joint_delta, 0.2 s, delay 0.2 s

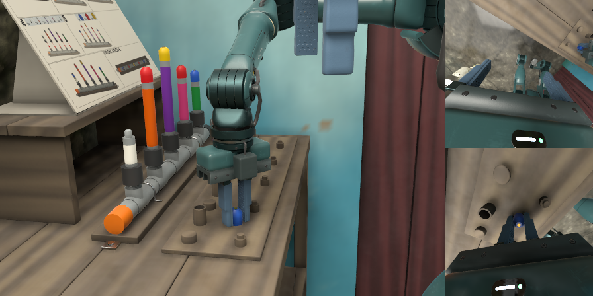R joints 94 30 -114 103 -92 68 -46, 429 -110 22, 0 0 -100, -88 -48 0, 21. L joints 129 54 -99 112 -60 102 -120, 368 224 321, 0 0 -100, 0 -100 0, 110. Torso joints 359. Base. Camera 453 629 365, -1 -96 -29, -100 2 -4

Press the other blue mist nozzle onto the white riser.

R516508511506517516493479 B500500500
